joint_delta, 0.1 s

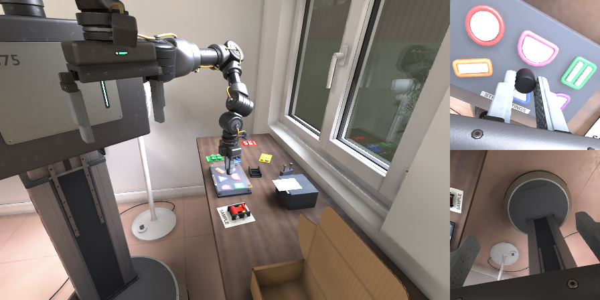R joints 132 -3 -87 117 -69 37 -143, 315 34 429, 0 0 -100, 0 -100 0, 110. L joints 78 101 -127 132 -48 -29 -3, 156 500 60, 0 0 -100, 93 -38 0, 23. Torso joints 721. Base. Camera 655 -116 555, -58 68 -45, 75 66 2

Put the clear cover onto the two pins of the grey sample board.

L456485516490535497489477 B500500500
